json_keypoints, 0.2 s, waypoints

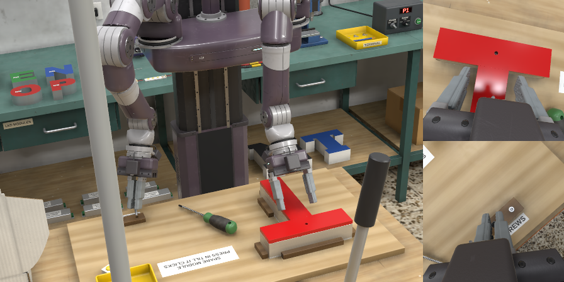R 305 -346 932, 42 -27 -87, -53 -85 0, 9. L 495 27 962, 57 1 -82, 1 -100 0, 74. Base. Camera 1752 -547 1854, -85 25 -46, 30 95 -5
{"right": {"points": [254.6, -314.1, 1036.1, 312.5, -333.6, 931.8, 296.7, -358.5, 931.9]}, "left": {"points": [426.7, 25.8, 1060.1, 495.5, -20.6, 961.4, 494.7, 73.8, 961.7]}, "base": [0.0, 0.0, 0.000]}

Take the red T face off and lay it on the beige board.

{"right": {"points": [254.9, -313.7, 1027.7, 310.2, -337.2, 923.4, 299.6, -354.1, 923.4]}, "left": {"points": [426.8, 25.8, 1045.0, 495.6, -20.8, 946.4, 495.1, 73.6, 946.6]}}
